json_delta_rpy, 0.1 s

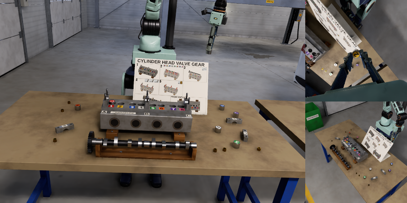R 246 322 1160, -5 -8 -100, -90 44 1, 29. Base. Camera 1583 -66 1387, -92 7 -39, 4 100 7

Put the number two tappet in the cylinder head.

{"arm": {"position": {"x": 13.4, "y": -20.1, "z": -3.7}, "rotation": {"roll": -0.2, "pitch": 0.0, "yaw": 1.0}, "grip": 0.00}}
